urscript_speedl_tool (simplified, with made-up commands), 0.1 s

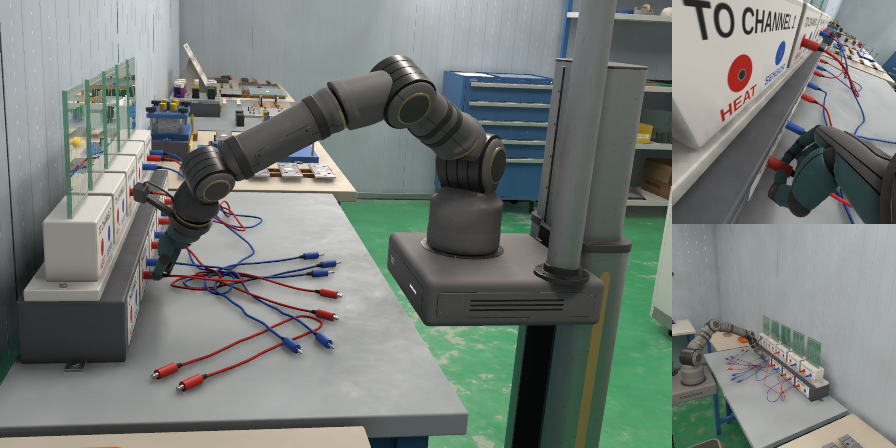R -264 409 1119, -38 89 -24, -8 22 97, 1, tips 14 30 90, 15 48 91, 5 38 52. Base. Camera 439, 1 26 97, 100 -5 0

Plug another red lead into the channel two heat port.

speedl(in_tool([0.010, 0.004, -0.002, 0.00, 0.00, 0.00]), a=5)
rq_move(255)
set_thumb([0.000, 0.000, 0.000])
set_index([0.000, 0.000, 0.000])
set_middle([0.000, 0.000, 0.000])
set_base([0.000, 0.000, 0.00])
